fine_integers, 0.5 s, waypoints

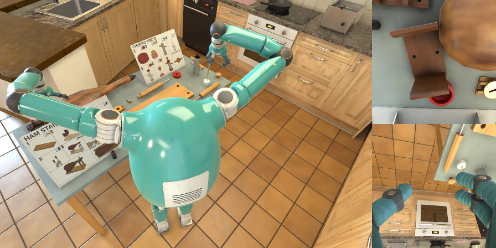R 354 -342 1178, 30 -28 -91, 72 70 2, 52, tips 0 -35 145, 12 34 146, -12 34 146. L 497 580 941, 14 8 -99, 46 -89 0, 126, tips 0 95 132, 12 -93 135, -12 -94 134. Base. Camera -529 136 1788, 62 -23 -75, -29 -96 5
35352,-34246,117826,10684,25199,-1996,5152,0,-3497,14533,1151,3365,14635,-1151,3365,14634,49705,58040,94110,-29995,-7369,-2480,12610,0,9456,13245,1151,-9342,13479,-1152,-9388,13448,0,0,0

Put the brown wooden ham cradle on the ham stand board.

35363,-34252,117818,10684,25200,-2000,5171,0,-3526,14538,1151,3355,14642,-1151,3356,14642,48752,58269,93745,-26747,-15750,-1874,12610,0,8581,13844,1151,-8491,13935,-1151,-8569,13865,-1,0,0
